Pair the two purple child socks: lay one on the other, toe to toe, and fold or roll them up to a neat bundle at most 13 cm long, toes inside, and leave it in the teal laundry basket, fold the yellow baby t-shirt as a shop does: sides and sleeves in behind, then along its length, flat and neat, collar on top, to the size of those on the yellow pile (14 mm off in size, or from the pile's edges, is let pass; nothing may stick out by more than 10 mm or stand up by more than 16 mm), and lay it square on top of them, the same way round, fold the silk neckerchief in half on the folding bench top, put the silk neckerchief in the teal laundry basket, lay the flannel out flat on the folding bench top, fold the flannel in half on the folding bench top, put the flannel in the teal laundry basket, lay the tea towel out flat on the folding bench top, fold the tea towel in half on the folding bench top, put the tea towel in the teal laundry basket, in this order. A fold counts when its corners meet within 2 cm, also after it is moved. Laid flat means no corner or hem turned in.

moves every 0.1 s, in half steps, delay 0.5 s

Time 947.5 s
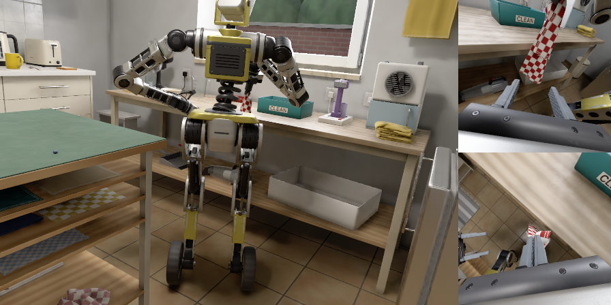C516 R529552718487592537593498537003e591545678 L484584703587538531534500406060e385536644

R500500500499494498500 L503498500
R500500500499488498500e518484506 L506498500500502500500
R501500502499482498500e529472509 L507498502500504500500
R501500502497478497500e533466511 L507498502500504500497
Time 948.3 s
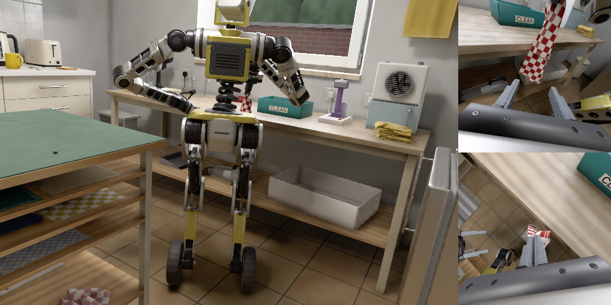C516 R529552718486592535590497543003e594542679 L485584703588538530533500405060e385536645

R500500500499466498500 L513494502500506500500
R500498500500466497500 L513494502500506500497
R500498500500466497500 L513494502500506500500
R500498500500464497500 L511494501500506500500
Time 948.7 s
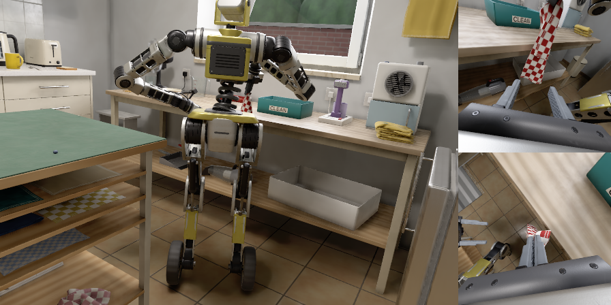C516 R529552718482593532581495559003e601534681 L487583704589538527529500404057e386536647

R501500502502466499500 L511496501500506500500
R500500500503466500500 L511494504500506500497
R500500500503468500500 L511494504500504500500
R500500500502470499500 L510494502500504500500
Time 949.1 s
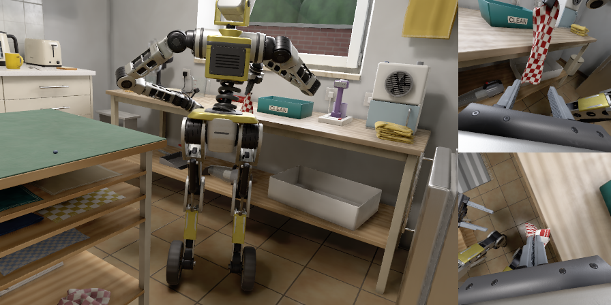C516 R529552718476594525561494579003e604529681 L490582704590538523525500403054e387537650

R500500500501474502500 L510496502500504500500
R500500500501476502500 L508496501500504500500
R500500500503480500500 L507496502500504500500
R500500500503484500500 L505496503500504500500
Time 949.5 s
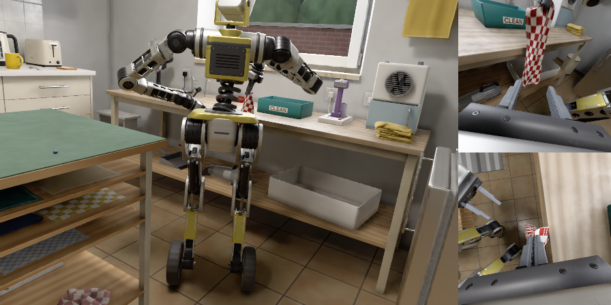C516 R529552718471594520541493591003e606528680 L492581705591538519521500402051e388538653

R500500500501488502500 L504498502
R502500499500492500500
hold
R500500500
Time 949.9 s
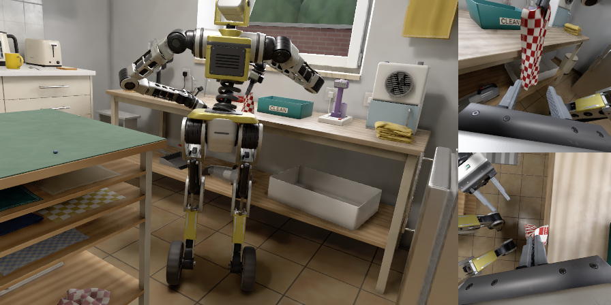C516 R529552718467593515521491597003e608527680 L494580705591538516518500402051e389538655

hold
hold
hold
hold
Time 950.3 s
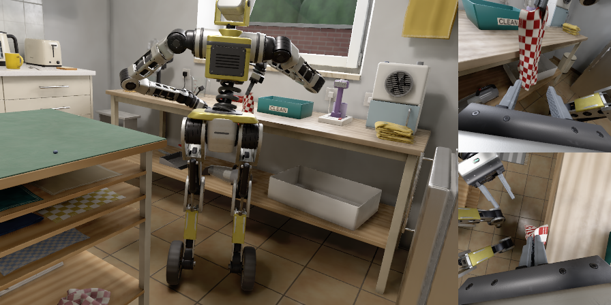C516 R530552718466593514515491598003e608526679 L495579705591538515517500401051e389539655

hold
hold
hold
hold
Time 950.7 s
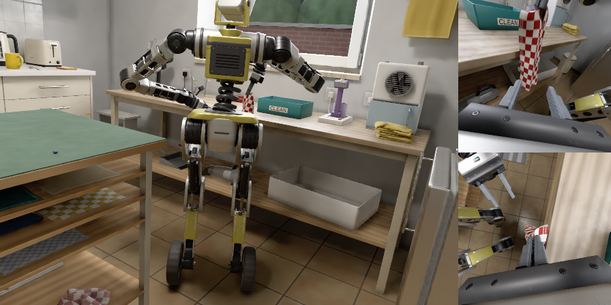C516 R530552718466593514515491598003e608526679 L495579705591538515517500401051e389539655

hold
hold
hold
hold
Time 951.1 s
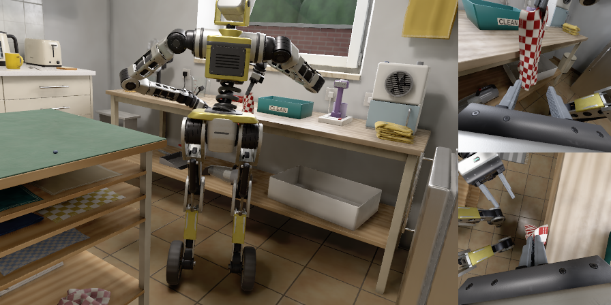C516 R530552718466593514515491598003e608526679 L495579705591538515517500401051e389539655

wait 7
R500496500502494499500 L502502499500502500500
R499494498504488499500 L503504500500504500500
R499492498506482498500 L503504503500506500500
R499490498507480496500 L503506503500506500500
R497486497507476496500 L501508502500508500500
R499486496509474495500 L503508500501508502500
R497484497510472497500 L504508502501508502500
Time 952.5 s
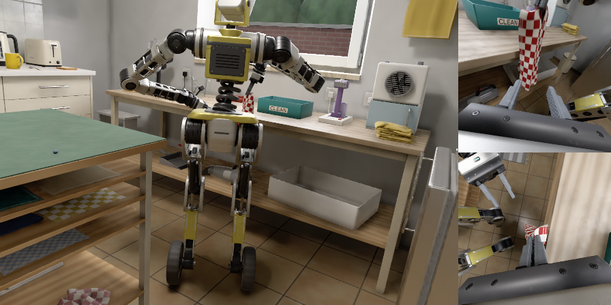C516 R530551718467593514512490599003e608526680 L495580705591538514516500401051e389539655

R497484497510470497500 L504510502498510501500
R497484497512468495500 L504510502498510501500
R497484497512468495500 L504510502500510500500
R499482496510468494500 L504510502500510500500
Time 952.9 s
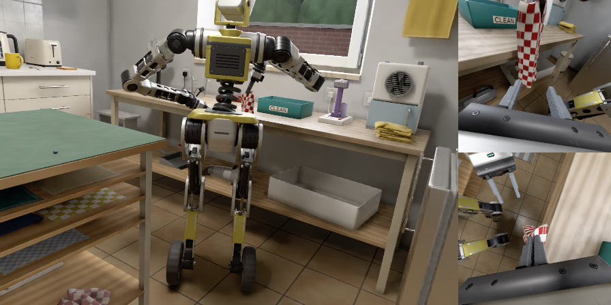C516 R529549717467593513496484599003e608524681 L495581706592538510510500401051e391540657

R499482496510468494500 L503510503500512500500
R497484497512468495500 L504510502500512500500
R496484495510468497500 L504510502500510500500
R496484495510468497500 L503510500500508500500
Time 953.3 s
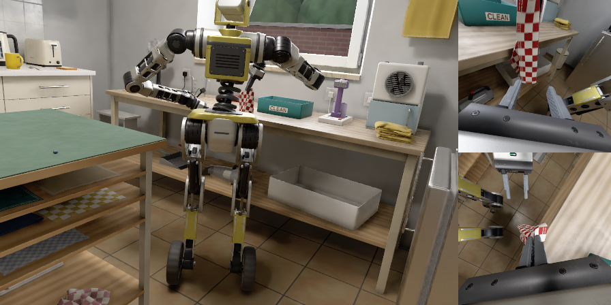C516 R529545716467593514473477594003e608522683 L496583706592539503503500400051e394542659

R497484497509472495500 L503508500500508500500
R499486498509474495500 L503508503500508500500
R499488498507476496500 L503508503499508498500
R497490497506480498500 L503506500500506497500
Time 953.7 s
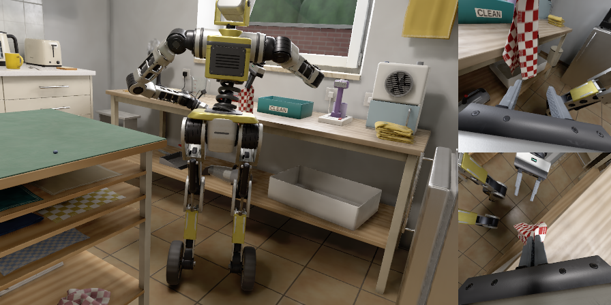C516 R528542716467594513451471582003e607520685 L497585706592538495495500400051e396544662

R499492498506484498500 L503504500502504499500
R499494498504490499500 L500504500500504500500
R502496499502494499500 L501502502
R500498500
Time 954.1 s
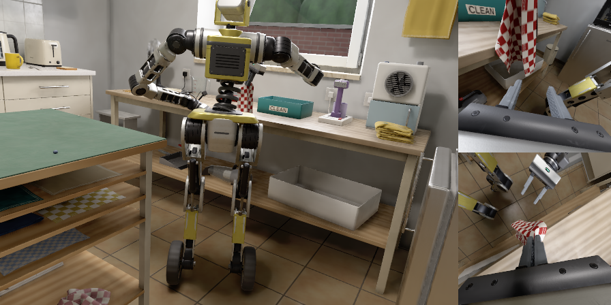C516 R528539715468594513434468568003e607518686 L498587707592538490489500401051e399545664

R500500500
hold
hold
hold
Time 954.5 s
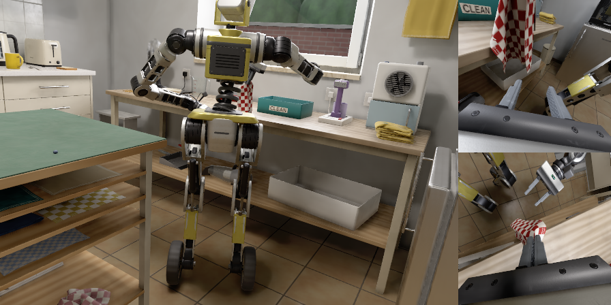C516 R527537715468594513427467560003e607517687 L498588707592537486485500401051e400546665

hold
hold
hold
hold
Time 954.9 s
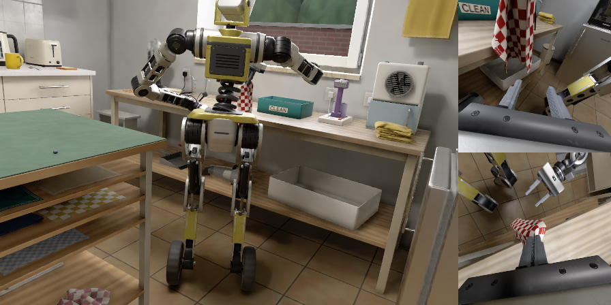C516 R527537714468594513426467559003e606517687 L498588707592537486485500401051e400546665

hold
hold
hold
hold
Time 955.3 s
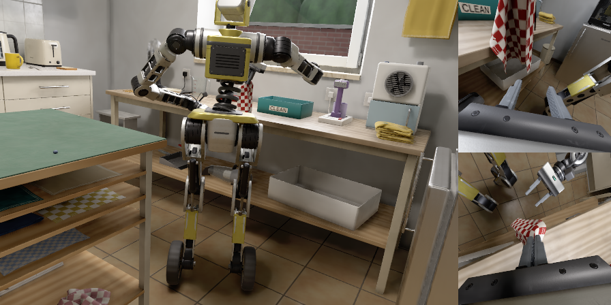C516 R528537714468594513427467559003e607517687 L498588707592537486485500401051e400546665

hold
hold
hold
hold
hold
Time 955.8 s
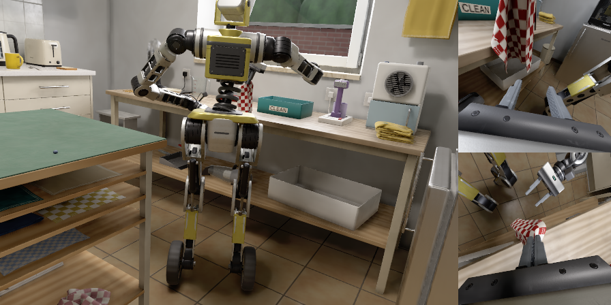C516 R528537714468594513427467559003e607517687 L498588707592537486485500401051e400546665

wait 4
L510506502500500497496
L522510505499498493491
L532514507498496488500
L538516507498494486495
L541518508498496486500
L543518508498496486500
L541516508500496487500
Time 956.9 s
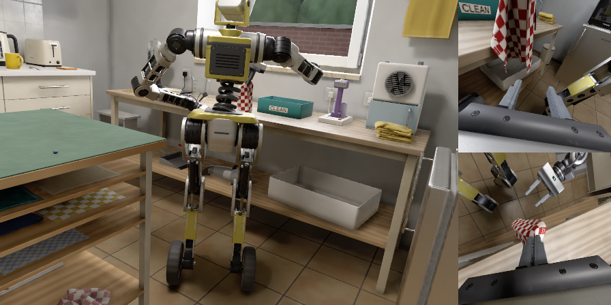C516 R528537714468594513427467559003e607517687 L500589707592536487486500401042e402548665

L537512503501498492500
L533508501499498496500
L530506501499500496500
L528506499
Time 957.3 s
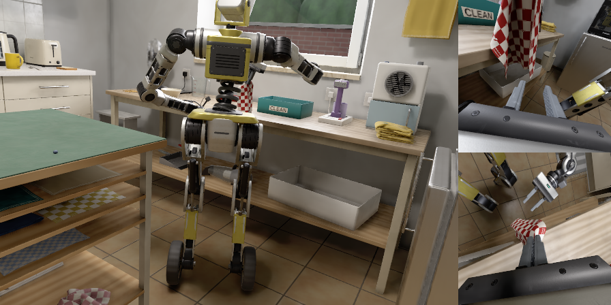C516 R528537714468594513427467559003e607517687 L508592709596526489489500401037e412554664

L530506498
L529506497499498498500
L526504496
L523504496500500497500
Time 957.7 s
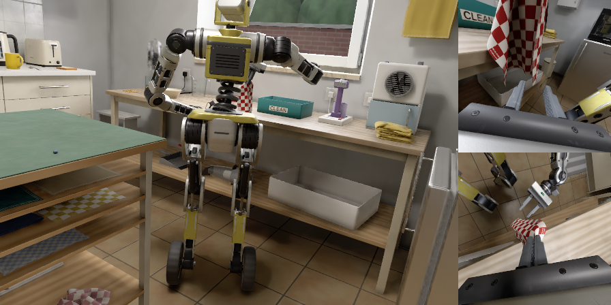C516 R528537715468594513427467559003e607517687 L516595710598520491490500400037e419557665

L519504497
L516502497
L510502499
hold
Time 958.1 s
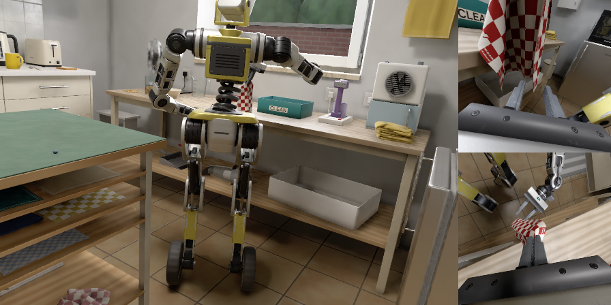C516 R528537715468594513427467559003e607517687 L522596709598518491491499400037e423559665

L500500500
hold
hold
L502504499500500500492
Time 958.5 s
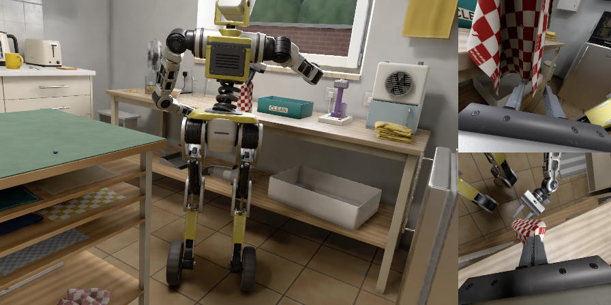C516 R528537714468594513427467559003e607517687 L526597709598517490490500400037e426559666

L504508499500500500487
L504508499
L503506500
hold
L500502500
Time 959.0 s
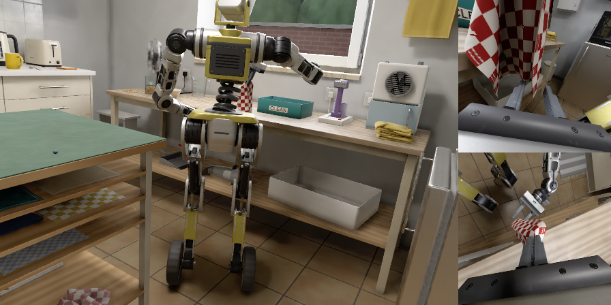C516 R528537714468594513427467559003e607517687 L526597709598517490490500400029e426559666

L500502500
hold
L500500500500500500497
hold
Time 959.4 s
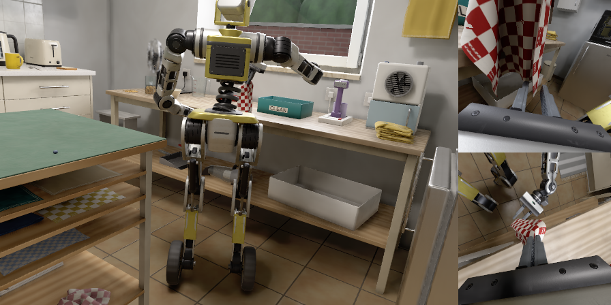C516 R528537715468594513427467559003e607517687 L527598708598517490490500400024e427560666

L500500500500500500497
hold
L500500500500500500497
hold
L500500500500500500497
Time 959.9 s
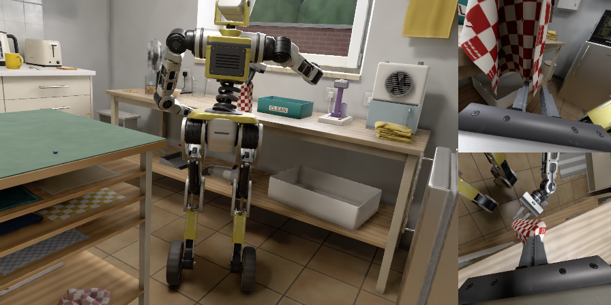C516 R528537714468594513427467559003e607517687 L527598708598517490490500400021e428560666

hold
L500500500500500500497
hold
L500500500500500500497
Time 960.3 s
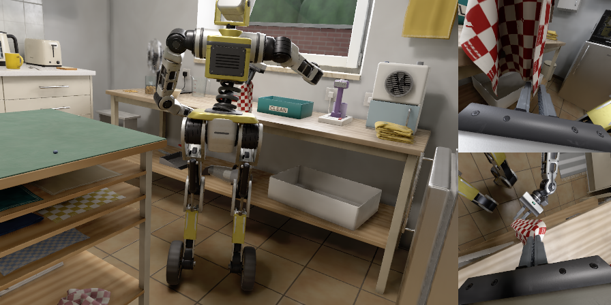C516 R528537714468594513427467559003e607517687 L527598708598517490490500400015e428560666

hold
L500500500500500500497
hold
hold
